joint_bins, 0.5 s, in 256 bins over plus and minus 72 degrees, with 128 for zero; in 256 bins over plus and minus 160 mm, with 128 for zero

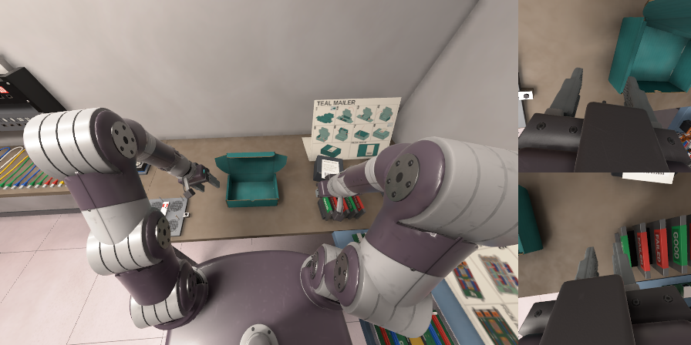R joints 23 -13 26 136 40 12 -60, 335 -275 979, 39 -2 -92, -3 -100 1, 24. L joints 8 24 -4 127 40 33 -42, 417 160 961, 14 -34 -93, -2 -94 34, 60. Torso joints 673. Base. Head -5 52. Camera 16 -6 1542, 61 -5 -79, -9 -100 0

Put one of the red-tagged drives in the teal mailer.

152 137 131 121 155 136 79 65 128 128 128 128 128 128 128 161 128 128 128 128 128 128
